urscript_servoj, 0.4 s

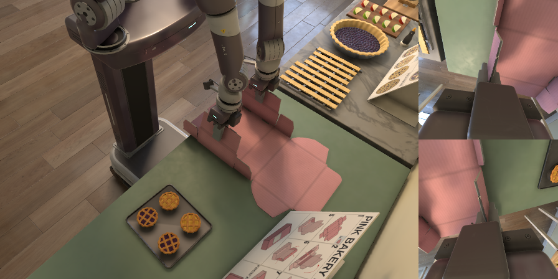R joints -18 40 27 95 -20 23 38, 421 -101 98, -1 -14 -99, -2 -99 14, 7. L joints -15 41 24 98 -22 22 35, 425 119 99, 0 14 -99, -2 -99 -14, 7. Torso joints 786. Base. Camera 734 -599 876, -34 48 -81, 76 64 7
servoj([-0.3179, 0.6899, 0.4668, 1.6537, -0.3432, 0.4045, 0.6620]) # right
rq_move(236) # right
servoj([-0.2702, 0.7120, 0.4121, 1.7046, -0.3770, 0.3753, 0.6098]) # left
rq_move(236) # left
set_torso([0.786])
set_base([0.000, 0.000, 0.0000])

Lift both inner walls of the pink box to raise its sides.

servoj([-0.1534, 0.6498, 0.4445, 1.7599, 0.0062, 0.2882, 0.1627]) # right
rq_move(123) # right
servoj([-0.1066, 0.6934, 0.3698, 1.7967, -0.0181, 0.2803, 0.1061]) # left
rq_move(93) # left
set_base([0.000, 0.000, -0.0001])
